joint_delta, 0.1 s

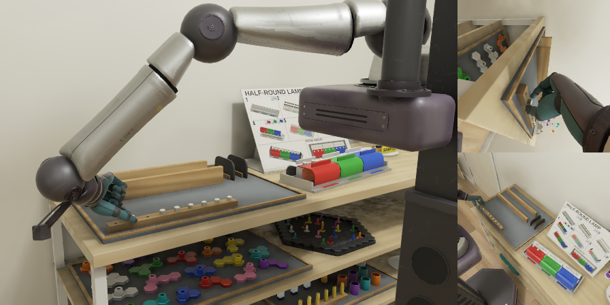R joints -66 92 10 41 117 -91 -101, 390 415 37, 2 -78 -62, 100 -2 6, 9, tips 16 30 125, 15 63 126, 7 44 68, -10 41 60, -21 41 54. Torso joints 771. Base. Camera -440 708 369, 81 -54 -22, -55 -83 1

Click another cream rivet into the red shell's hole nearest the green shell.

R501496501504500499500501t499500500i500501500m500499504r500500503l500499504 B500500500
